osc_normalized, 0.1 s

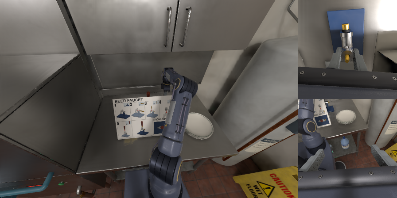R 280 -171 424, 17 81 -56, 98 -20 0, 110. L 196 752 135, 0 0 -100, -14 -99 0, 26. Base. Head 84 42. Camera -20 84 706, 8 74 -67, 99 -10 0

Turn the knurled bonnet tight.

[0.000, 0.000, 0.000, 0.000, 0.000, 0.000, -1.00, 0.000, 0.000, 0.000, 0.000, 0.000, -0.346, 1.00, 0.000, 0.000, 0.000, 0.000, 0.000]
